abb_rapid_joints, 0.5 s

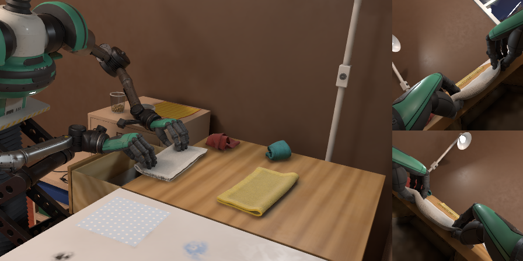R joints 42 35 -80 117 -52 -73 91, 495 -11 194, 74 7 -67, 66 7 74, 1, tips 15 38 126, 21 53 126, 4 54 127, -13 48 123, -28 49 110. L joints 38 64 -65 115 -73 -25 128, 530 129 190, 64 -38 -67, -58 34 -74, 4, tips 15 -39 123, 21 -58 126, 4 -58 125, -13 -53 122, -27 -53 109. Torso joints 166. Base. Camera 873 -1017 670, -23 92 -33, 96 26 7
T_ROB_R: MoveAbsJ [41.8,34.6,-80.2,116.8,-51.5,-73.1,90.6], vmax, fine, tool0;
T_ROB_R: g_MoveTo 0.5;
T_ROB_R: Set_thumb [15.2,37.9,125.7];
T_ROB_R: Set_index [21.3,53.1,126.5];
T_ROB_R: Set_middle [3.8,53.8,126.5];
T_ROB_R: Set_ring [-13.0,48.0,122.6];
T_ROB_R: Set_little [-27.7,48.9,109.5];
T_ROB_L: MoveAbsJ [37.5,64.3,-64.7,114.8,-73.3,-25.3,128.5], vmax, fine, tool0;
T_ROB_L: g_MoveTo 4.0;
T_ROB_L: Set_thumb [15.4,-38.9,123.5];
T_ROB_L: Set_index [20.8,-57.9,125.9];
T_ROB_L: Set_middle [4.2,-57.9,125.1];
T_ROB_L: Set_ring [-13.2,-53.1,122.2];
T_ROB_L: Set_little [-27.4,-53.1,109.5];
Set_torso [166.3];
Set_base [0.0,0.0,0.0];

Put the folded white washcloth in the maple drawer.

T_ROB_R: MoveAbsJ [41.7,35.1,-79.5,119.7,-50.0,-74.2,88.0], vmax, fine, tool0;
T_ROB_R: g_MoveTo 0.0;
T_ROB_R: Set_thumb [18.0,65.6,114.3];
T_ROB_R: Set_index [19.5,36.4,119.6];
T_ROB_R: Set_middle [4.5,44.6,121.6];
T_ROB_R: Set_ring [-12.6,47.5,121.9];
T_ROB_R: Set_little [-27.8,49.3,109.5];
T_ROB_L: MoveAbsJ [38.3,66.6,-64.5,117.9,-67.3,-24.9,123.9], vmax, fine, tool0;
T_ROB_L: g_MoveTo 0.0;
T_ROB_L: Set_thumb [16.9,-56.9,116.3];
T_ROB_L: Set_index [20.0,-44.0,120.8];
T_ROB_L: Set_middle [3.9,-52.9,122.5];
T_ROB_L: Set_ring [-12.9,-52.0,121.7];
T_ROB_L: Set_little [-27.5,-53.0,109.5];
Set_base [-0.1,0.1,0.0];
